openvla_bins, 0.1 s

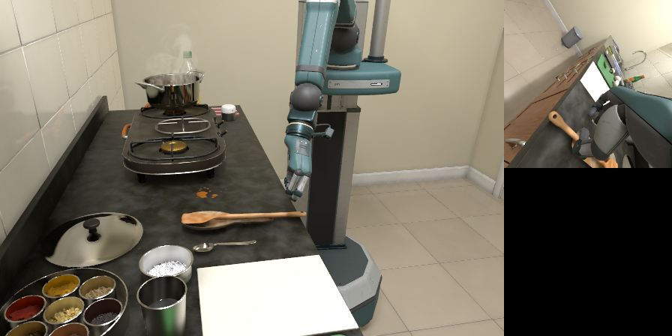R 86 65 940, -32 86 39, 6 43 -90, 16, tips 17 25 106, 17 68 107, 6 43 75. Base. Camera 1343, 0 -91 -41

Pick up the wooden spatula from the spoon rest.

127 136 132 128 128 129 42 128 128 128 128 128 128 128 128 128 128 128 128
